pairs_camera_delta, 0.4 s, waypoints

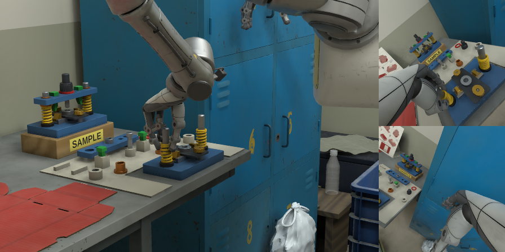R 210 -289 1754, 8 99 10, -84 1 54, 104, tips 9 -10 133, 25 112 135, 7 113 135, -11 113 131. L -52 41 1448, 2 97 24, 73 15 -67, 19, tips 16 -33 134, 26 -68 135, 7 -69 135, -11 -47 60. Camera 466, -1 -97 -25

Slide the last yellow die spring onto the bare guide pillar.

R: position x=+0 y=+0 z=+0 | L: position x=+0 y=+1 z=+0 grip=+3 thumb thumb_x=+0 thumb_y=+2 thumb_z=+0 index index_x=+0 index_y=-2 index_z=+0 middle middle_x=+0 middle_y=-2 middle_z=+0 ring ring_x=+0 ring_y=+1 ring_z=+0
